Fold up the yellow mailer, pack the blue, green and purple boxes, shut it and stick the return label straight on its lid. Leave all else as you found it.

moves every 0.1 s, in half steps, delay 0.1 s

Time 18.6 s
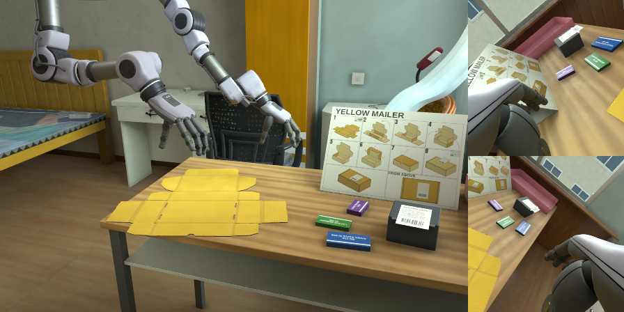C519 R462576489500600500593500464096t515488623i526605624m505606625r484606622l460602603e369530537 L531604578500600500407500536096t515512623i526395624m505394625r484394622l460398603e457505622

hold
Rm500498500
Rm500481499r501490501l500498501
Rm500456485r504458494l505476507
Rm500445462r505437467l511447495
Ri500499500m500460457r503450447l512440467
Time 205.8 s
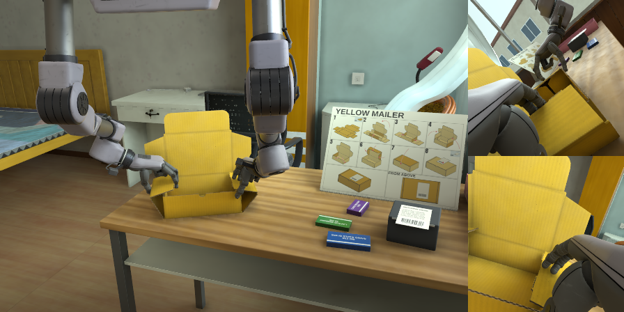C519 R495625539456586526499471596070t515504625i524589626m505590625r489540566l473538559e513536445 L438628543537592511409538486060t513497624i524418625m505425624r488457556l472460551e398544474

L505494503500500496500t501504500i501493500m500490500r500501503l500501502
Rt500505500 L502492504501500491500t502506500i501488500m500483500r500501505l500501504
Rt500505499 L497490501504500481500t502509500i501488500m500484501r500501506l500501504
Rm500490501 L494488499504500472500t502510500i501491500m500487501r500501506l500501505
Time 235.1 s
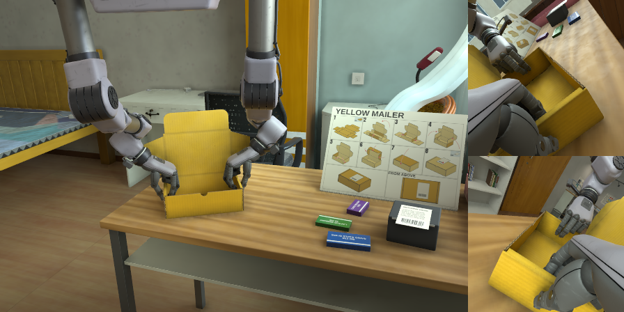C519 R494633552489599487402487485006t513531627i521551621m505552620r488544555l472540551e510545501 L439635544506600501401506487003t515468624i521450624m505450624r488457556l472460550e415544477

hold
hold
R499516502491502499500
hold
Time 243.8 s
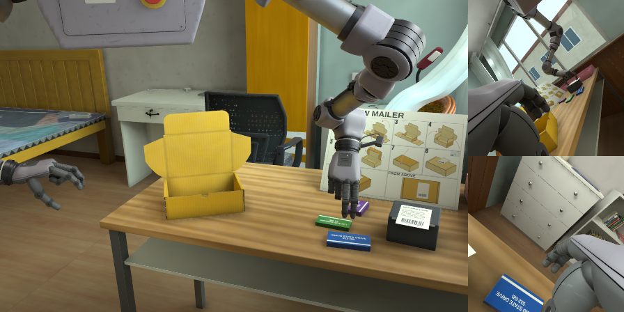C519 R567620484500600500471500404075t515502624i525592625m505592625r489540566l473537559e574520448 L385608488562578510423562488070t515496624i524411625m505410625r489460566l473462559e339537421

hold
hold
R499502502
hold
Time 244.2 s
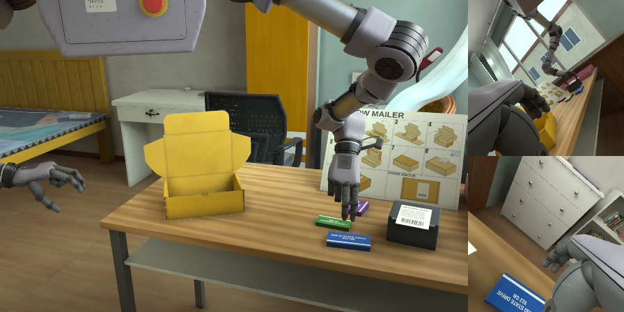C519 R567620484500600500471500404075t515502624i525592625m505592625r489540566l473537559e575520448 L385609488562578510423562488070t515496624i524411625m505410625r489460566l473462559e338537421

R502506501
R506542497
R507584495
R500594496
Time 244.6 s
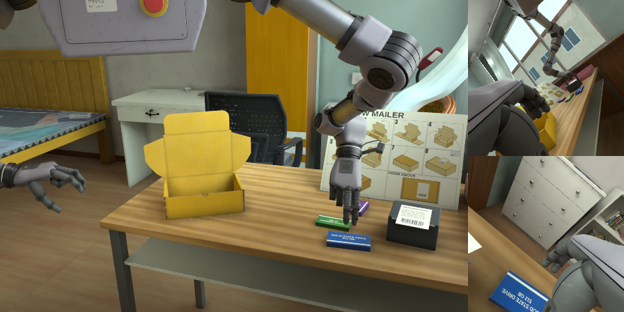C519 R569628484500600500471500404075t515502624i525592625m505592625r489540566l473537559e567530446 L385609488562578510423562488070t515496624i524411625m505410625r489460566l473462559e338537421

R497580498
R500554500
R500542500
R500524500
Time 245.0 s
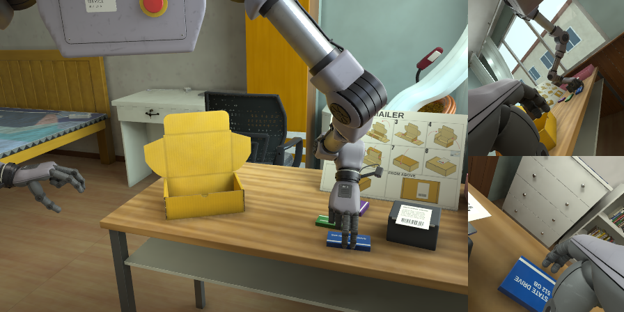C519 R568641483499600500471500404075t515502624i525592625m505592625r489540566l473537559e555543449 L385609488561578510423562488070t515496624i524411625m505410625r489460566l473462559e338537421

hold
hold
hold
Rt500503500i500499500m500498501
Rt500506501i500495500m500495501
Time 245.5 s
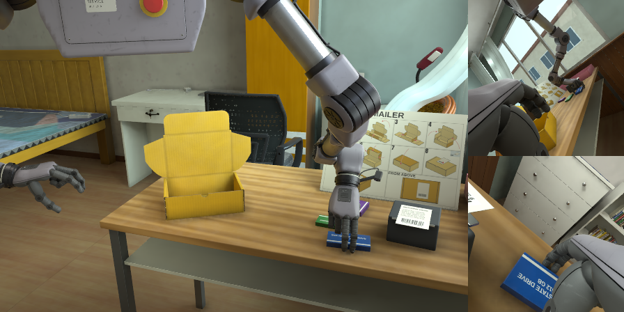C519 R568642483500600500471500404074t515503624i525591625m505592625r489540566l473537559e554544449 L385609488562578510423562488070t515496624i524411625m505410625r489460566l473462559e338537421

Rt500507500
Ri500495500m500495500
Rt500504500i500495500m500495500 L500500500
R499502502t500504500i500495500m500495500
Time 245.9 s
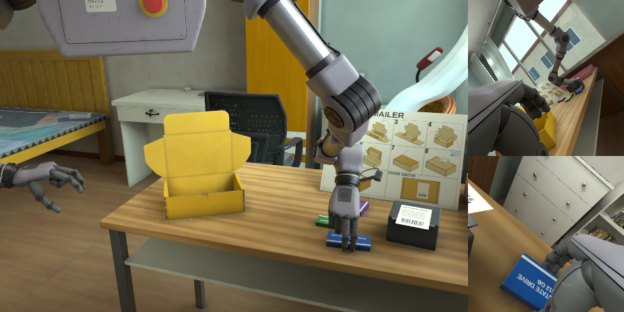C519 R568642483500600500471500404062t515510624i524585625m505588625r489540566l473537559e554544449 L385609488562578510423562488070t515496624i524411625m505410625r489460566l473462559e338537421

Rt500505500i500495500m500495500
Ri500495500m500495500
Rt500499500i500501500m500495500
Rm500495500
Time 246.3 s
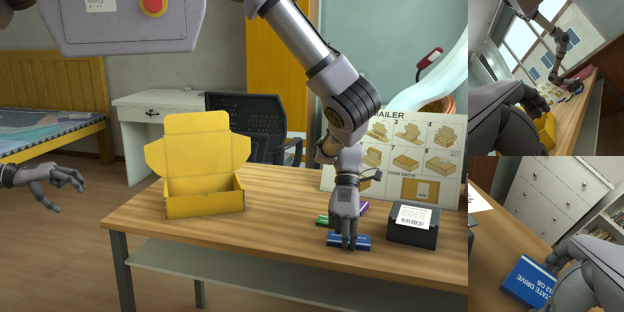C519 R568642483500600500471500404057t515511624i524583625m505583625r489540566l473537559e554544449 L385609488562578510423562488070t515496624i524411625m505410625r489460566l473462559e338537421

Rm500495500
Rm500499500
Rt500512499i500494499m500495499r500500499l500500499
Rt501525497i499488499m500490498r500500497l500500498
R500500500t502534492i499484498m500484496l500500497
R500490500r500500497
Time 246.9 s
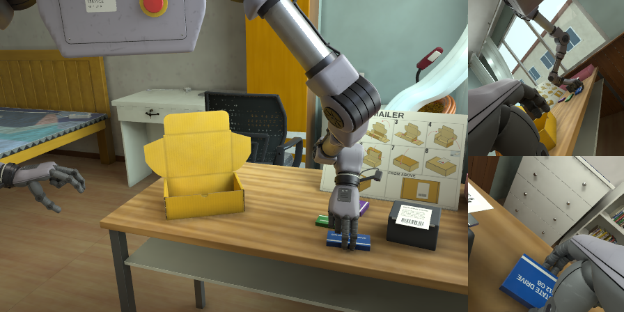C519 R568642483500600500471500404053t515514624i524581625m505582625r489540564l473538557e554544449 L385609488562578510423562488070t515496624i524411625m505410625r489460566l473462559e338537421

R500476500t503533492i499482498m500482496r500500497l500500498
R502452501l500500498
R503428499r500500497l500500498
R503412499
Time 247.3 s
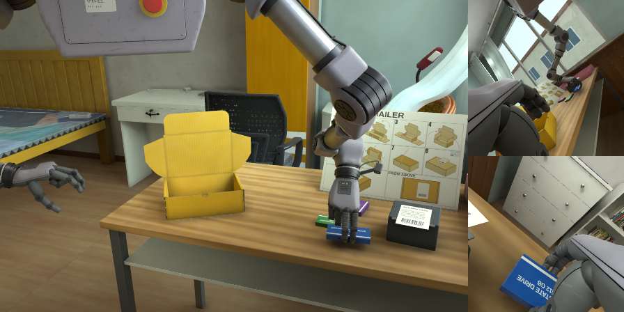C519 R568633483501600500471501404052t514514624i524581625m505581625r489540560l473538555e562536446 L385609488562578510423562488070t515496624i524411625m505410625r489460566l473462559e338537421

R503408499r500501497l500501498
R500438500
R498476499
Rt504533491r500501498l500501498
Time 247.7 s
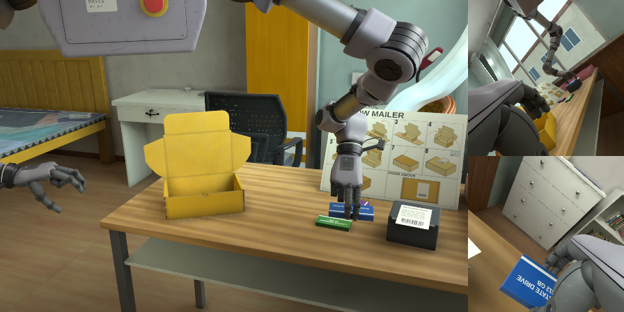C519 R569620483501600500471501404052t514514624i524581626m505581625r488541558l473538553e575519448 L385609488562578510423562488070t515496624i524411625m505410625r489460566l473462559e338537421

hold
hold
hold
hold
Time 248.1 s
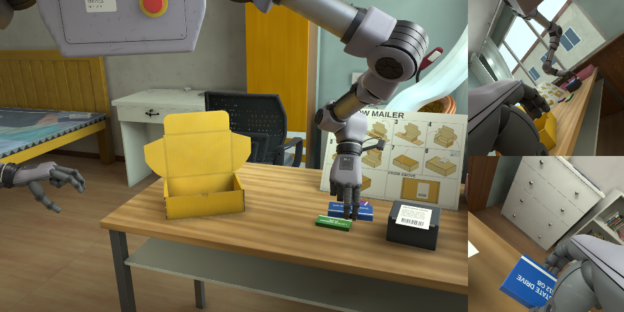C519 R568620483500600500471500404052t515514624i524581626m505581625r488542556l472539551e575519448 L385609488562578510423562488070t515496624i524411625m505410625r489460566l473462559e338537421

R501498503
hold
hold
hold
R458498545500518500500
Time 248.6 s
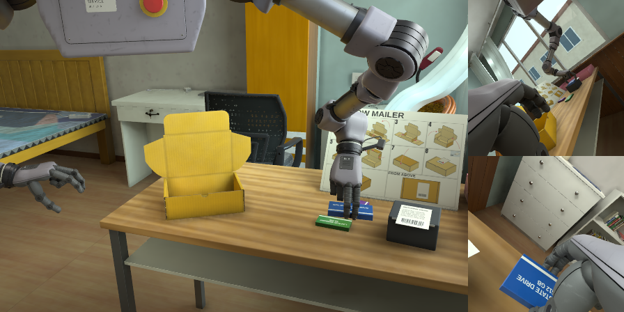C519 R568620483500600500471500404052t515514624i524581626m505581625r488542556l472539551e575519448 L385609488562578510423562488070t515496624i524411625m505410625r489460566l473462559e338537421

R413496591500536500500
R390496614500542500500
R387496615500544500500
R392494611500544500500
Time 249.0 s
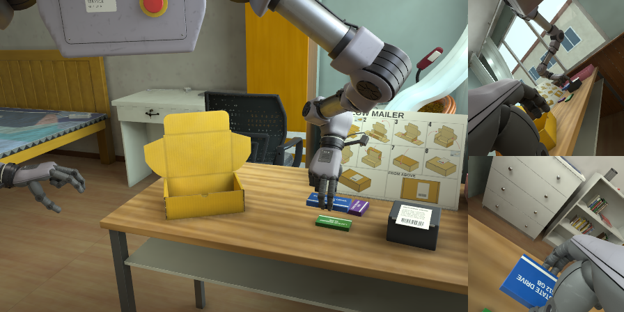C519 R551619501500600500450500414052t515514624i524581626m505581625r488542556l472539551e562538454 L385609488561578510423562488070t515496624i524411625m505410625r489460566l473462559e338537421

R390494610500544500500
R383494603500542500500
R375494592502542501500
R369492575502542501500
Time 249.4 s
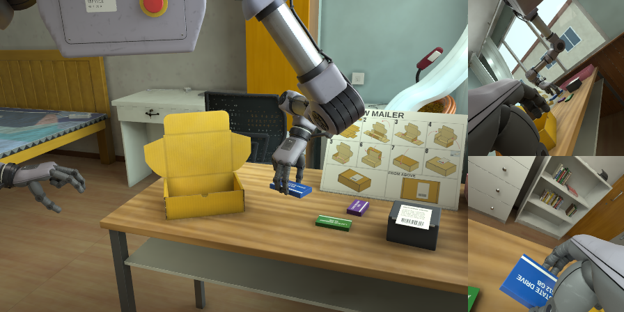C519 R528618524500600500425500434052t515514624i524581626m505581625r488542556l472539551e542554466 L385609488561578510423562488070t515496624i524411625m505410625r489460566l473462559e338537421

R362490563500544500500
R356490558500544500500
R355492555502542501500
R358500554502542501500
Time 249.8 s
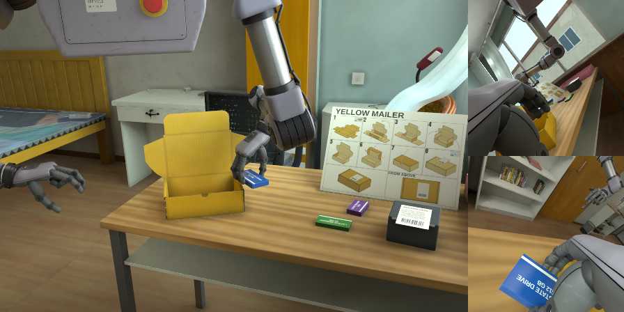C519 R499616537500600499408500460052t515514624i524581626m505581625r488542556l472539551e516563472 L385609488561578510423562488070t515496624i524411625m505410625r489460566l473462559e338537421

R369518551502540501500t505533492r500501500l500501500
R407568537500528500500
R453612517500514500500
R489606503
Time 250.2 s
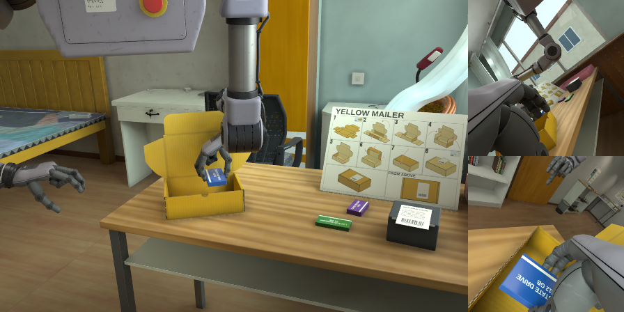C519 R475626546500600499401499483052t516514624i524581626m505581625r488543556l472540551e497564477 L384609488561578510423562488070t515496624i524411625m505410625r489460566l473462559e338537421

R501574498
R503546499
R504532498503500499500t502534492
hold
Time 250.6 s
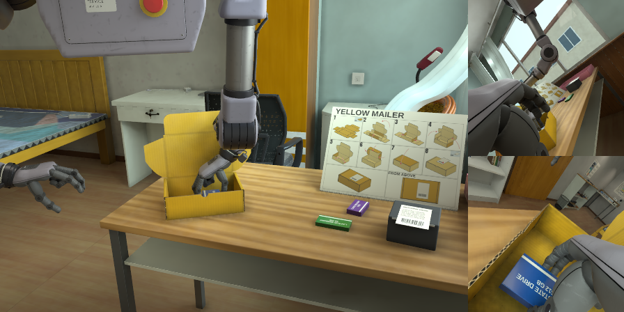C519 R474640547500600499401500484052t517514624i524581626m505581625r488543556l472540551e496564480 L385609488561578510423562488070t515496624i524411625m505410625r489460566l473462559e338537421

R503504499
hold
hold
Rt502526495i499487498m500487497
Rt500509499i500496499m500496499
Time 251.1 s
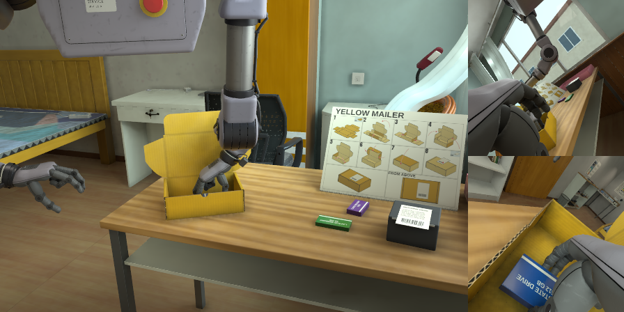C519 R475641546500600500401500484052t516514624i524581626m505581625r488543556l472540551e497564480 L385609488562578510423562488070t515496624i524411625m505410625r489460566l473462559e338537421

Rt500499500i500501500m500501500
hold
Ri500501500
Rt501500500m500501500
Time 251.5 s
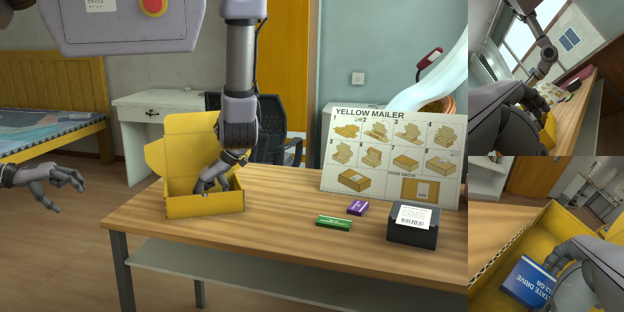C519 R475641546500600500401500484056t516511624i524583625m505582625r488543556l472540551e497564480 L385609488562578510423562488070t515496624i524411625m505410625r489460566l473462559e338537421

Rt500498500i500503500m500503500
Rt500493500i501506500m500507500r500499503l500499502
Rt499491500i501509500m500509500r500499505l501498505
Rt499494500i501505500m500506500r500499505l501498506
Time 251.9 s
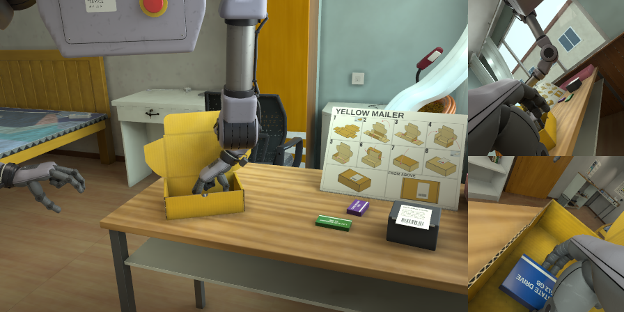C519 R475641546500600500401500484069t516505625i524589625m505589625r488542559l473539553e497564480 L385609488562578510423562488070t515496624i524411625m505410625r489460566l473462559e338537421

Rm500501500r500499505l500499505
Rt500501500i500499500r500499505l500500503
R500498500t500501500r500499504l500500502
R500482500i500499500m500499500
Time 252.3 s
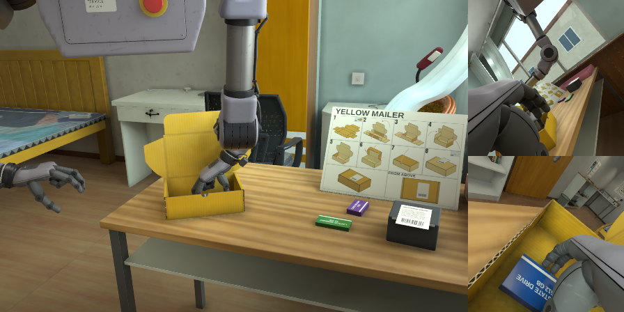C519 R475641546500600500401500484072t515503624i524590625m505590625r489541565l473538559e497564480 L385609488562578510423562488070t515496624i524411625m505410625r489460566l473462559e338537421

R500460500
R499438502
R505424499500498500500
R530412487500490500500
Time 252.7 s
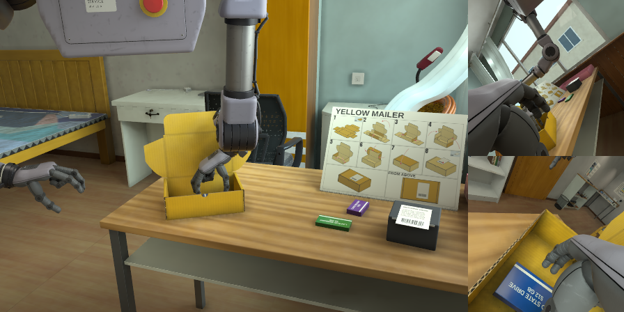C519 R475629547500600501401500484071t515504624i524590625m505590625r489541566l473538559e497564476 L385609488562578510423562488070t515496624i524411625m505410625r489460566l473462559e338537421

R564416473498480499500
R603448458498470499500
R630482446497462501500
R641502440497458501500
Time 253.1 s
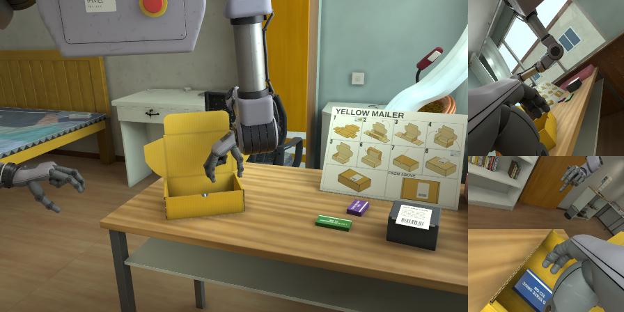C519 R494618538500600501406501465071t515504624i524590625m505590625r489541566l473538559e515564471 L385609488562578510423562488070t515496624i524411625m505410625r489460566l473462559e338537421

R642504441499456502500
R639504444500456500500
R640504442498456499500
R639504439498458499500
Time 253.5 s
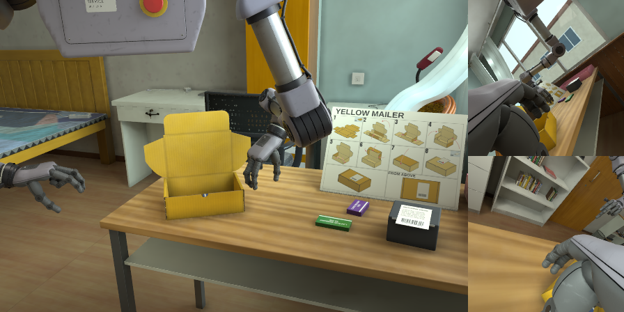C519 R523619526500600501422500437071t515504624i524590625m505590625r489541566l473538559e541555466 L385609488562578510423562488070t515496624i524411625m505410625r489460566l473462559e338537421

R641504440498458499500
R641504440498458499500
R636504445500458500500
R619504451500464500500
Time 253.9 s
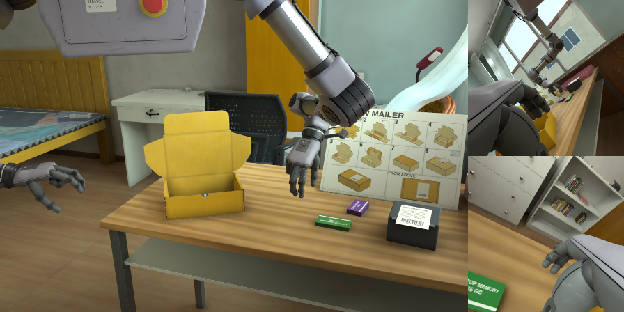C519 R552619514500600500445500417071t515504624i524590625m505590625r489541566l473538559e559542462 L385609488562578510423562488070t515496624i524411625m505410625r489460566l473462559e338537421

R592502461500472500500
R547500479500484500500
R515500495
hold
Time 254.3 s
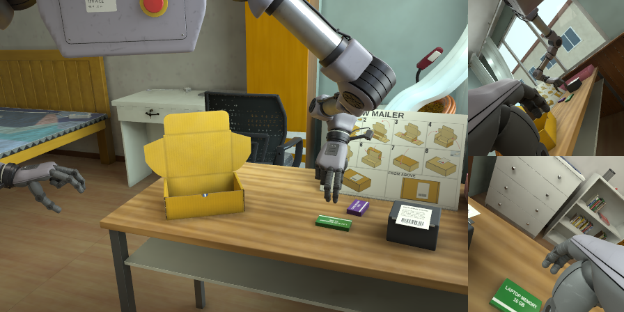C519 R564620508499600500456500410071t515504624i524590625m505590625r489541566l473538559e565536461 L385609488562578510423562488070t515496624i524411625m505410625r489460566l473462559e338537421

hold
hold
hold
R503546502t500503500i500497500m500497500
R506590501t500506500
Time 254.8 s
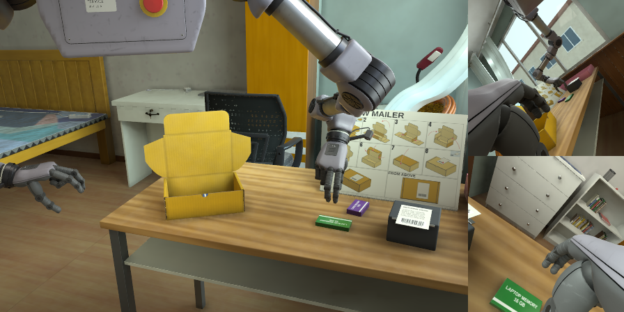C519 R565623509500600500456500410070t515504624i524589625m505589625r489541566l473538559e562539462 L385609488562578510423562488070t515496624i524411625m505410625r489460566l473462559e338537421

R497598501t500501500i500499500m500499500
R497578501499498497500t500502500i500498500m500498500
R502556501t500499500i500499500m500499500
R500538500
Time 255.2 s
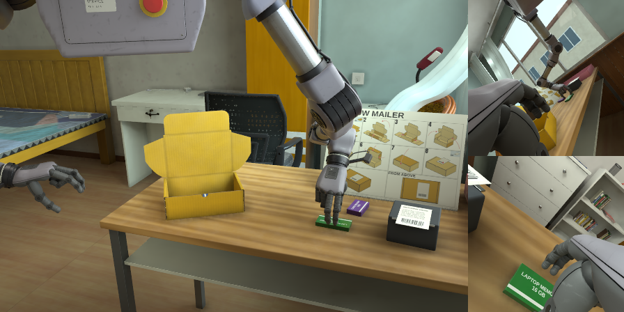C519 R565639509499600499457499410064t515507624i524587625m505586625r489541566l473538559e549551469 L385609488561578510423562488070t515496624i524411625m505410625r489460566l473462559e338537421

R500522500
hold
R500500500
hold
Rt500501500i500498500m500498500
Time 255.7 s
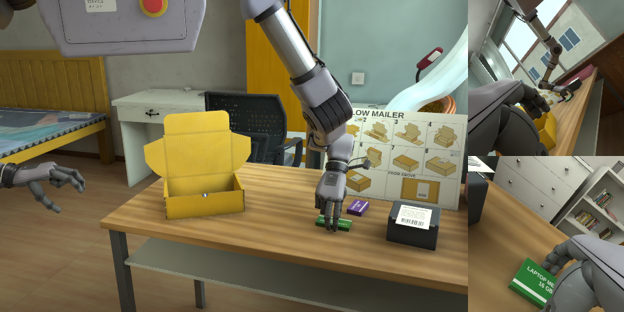C519 R565642509500600500457500410065t515507624i524587625m505586625r489541566l473538559e547552471 L385609488562578510423562488070t515496624i524411625m505410625r489460566l473462559e338537421

Rt500505500i500495500m500495500
hold
Rt500504500i500495500m500495500
Rt500504500i500495500m500495500
Rt500504500i500495500m500495500
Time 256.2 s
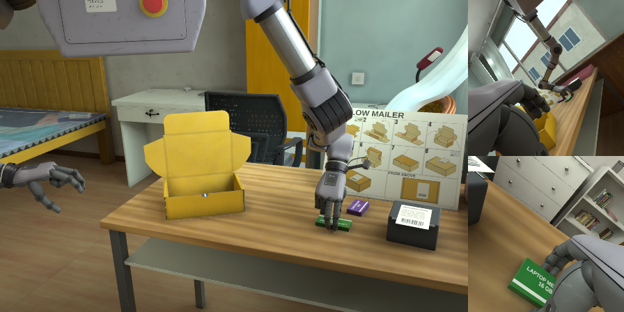C519 R565642509500600500457500410054t515512625i524581625m505581625r489541566l473538559e547552470 L385609488562578510423562488070t515496624i524411625m505410625r489460566l473462559e338537421

Rt500504500i500495500m500495500
Rt500504500i500495500m500495500
Rt500499500i500495500m500498500
Rt501512499m500496499r500500499
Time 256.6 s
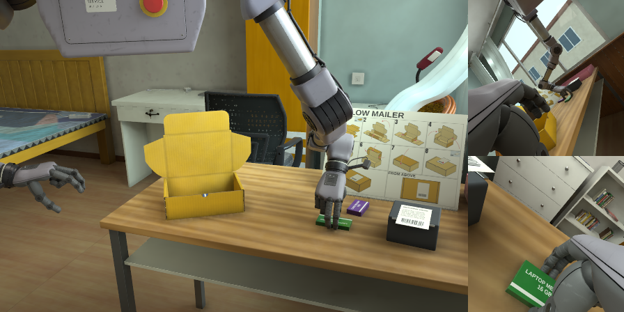C519 R565642509500600500457500410048t515513625i523575626m505576625r489541566l473538559e547552470 L385609488562578510423562488070t515496624i524411625m505410625r489460566l473462559e338537421

Rt502525495i499491498m500490497r500500497l500500498
Rt503535491i499486496m500486495
R500498500i499484496m500485495r500500497l500500497
R500488500t502533491i499482496m500482495r500500497
R502474501l500500498
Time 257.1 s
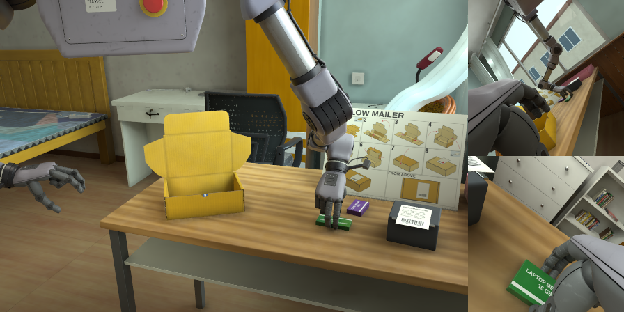C519 R565642509500600500457500410044t515517624i523575625m505575625r489541562l473538556e548551470 L385609488562578510423562488070t515496624i524411625m505410625r489460566l473462559e338537421

R502450501t503533491r500500497l500500498
R502426501
R501410498r500501497l500501498
R501412498
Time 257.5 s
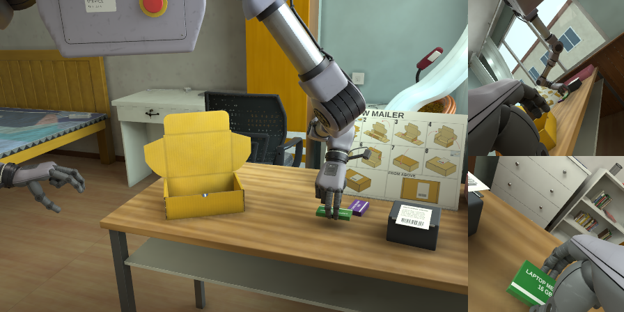C519 R565630509501600500457500410043t514516624i523574625m505575625r488541559l473538554e558544463 L385609488562578510423562488070t515496624i524411625m505410625r489460566l473462559e338537421

R500442500r500501498l500501498
R499478502
hold
Rr500501499l500501499
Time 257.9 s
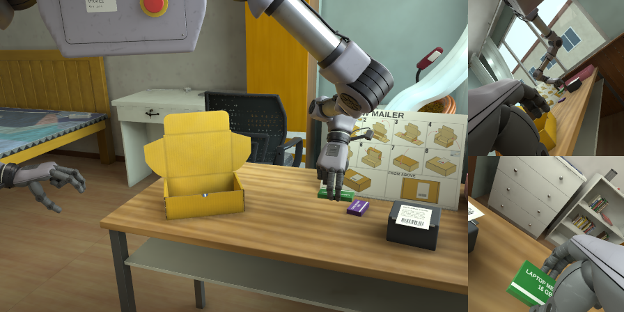C519 R565620509501600500457500410043t514516624i523574625m505575625r488542556l473539552e564538462 L385609488562578510423562488070t515496624i524411625m505410625r489460566l473462559e338537421

R493500505502504501500
R451498536502518501500
R406496570500532500500
R378494591500540500500
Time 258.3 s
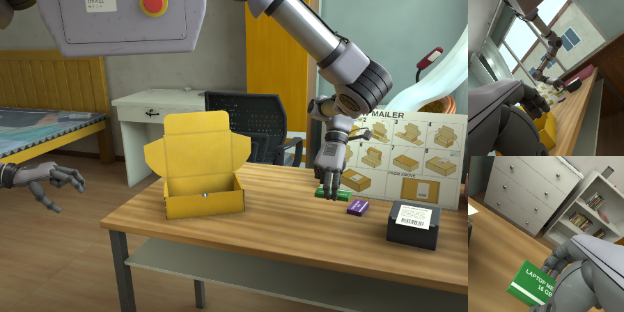C519 R559620513500600500449500414043t514516624i523574625m505575625r488543556l472540551e559543465 L385609488562578510423562488070t515496624i524411625m505410625r489460566l473462559e338537421

R374494594500542500500
R378494587500542500500
R374494582499542502500
R364492567500542500500
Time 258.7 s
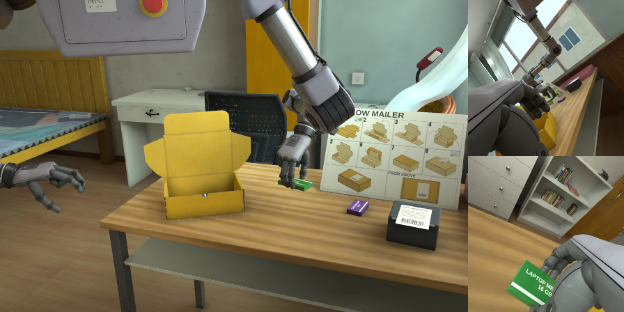C519 R533619532501600500426500433043t514516624i523574625m505575625r488543556l472540551e542555475 L385609488561578510423562488070t515496624i524411625m505410625r489460566l473462559e338537421

R356490549502542501500t505534490
R352490532502542501500
R350490524500542500500
R352494521500542500500
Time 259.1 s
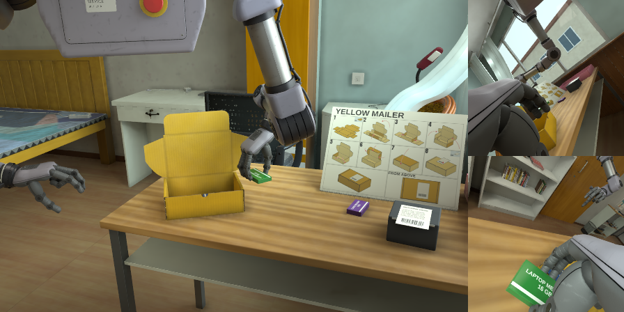C519 R503617542500600500409500458043t516517624i523575625m505575625r488543556l472540551e519563476 L385609488561578510423562488070t515496624i524411625m505410625r489460566l473462559e338537421

R359504520502540501500
R392548516502530501500
R435592509502518501500
R471596502
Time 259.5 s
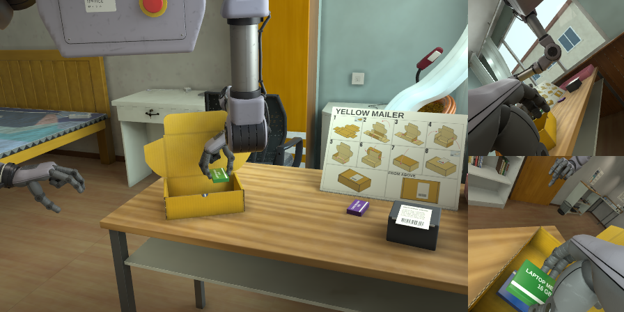C519 R477623546500600499402500482043t516517624i523575625m505575625r488543556l472540551e497564476 L384609488561578510423562488070t515496624i524411625m505410625r489460566l473462559e338537421

R494570499
R503544499
R504530500
R502514501t502533490m500483494
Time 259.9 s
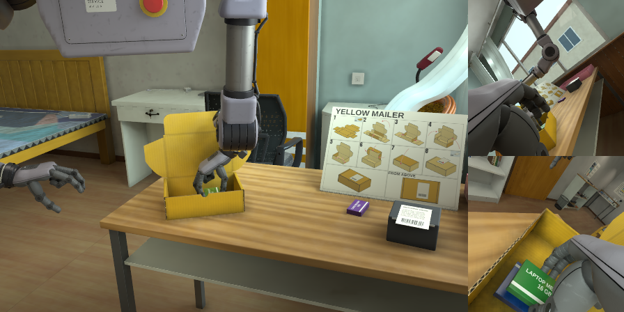C519 R474636546500600500401500484043t516517624i523575625m505575625r488543556l472540551e497564478 L385609488561578510423562488070t515496624i524411625m505410625r489460566l473462559e338537421

R502506501500500500500
R500500500
hold
Rt502526494i499487497m500487496
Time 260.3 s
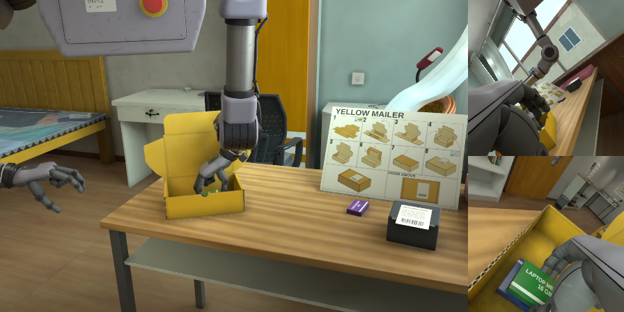C519 R475638547500600500401500484043t515516624i523575625m505575625r488543556l472540551e497564478 L385609488562578510423562488070t515496624i524411625m505410625r489460566l473462559e338537421

Rt501509499i500496499m500495499
Rt500499500i500501500m500501500
hold
Ri500501500m500501500
Rt500501500i500501500
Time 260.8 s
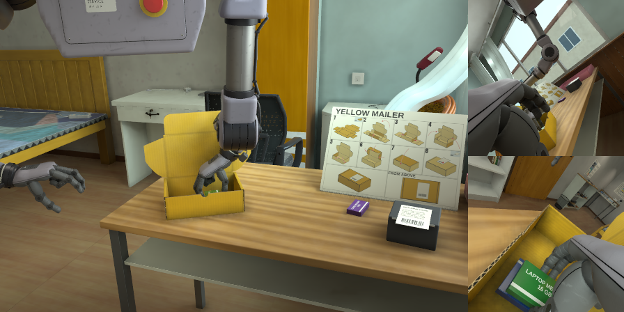C519 R475638546500600500401500484048t515514624i523576625m505576625r488543556l472540551e497564478 L385609488562578510423562488070t515496624i524411625m505410625r489460566l473462559e338537421

Rt500498500i500503500m500503500
Rt500494500i501506500m500507500r500499503l500499502
Rt500492500i501509500m500509500r500499505l500499504
Rt500494500r500499505l500499504
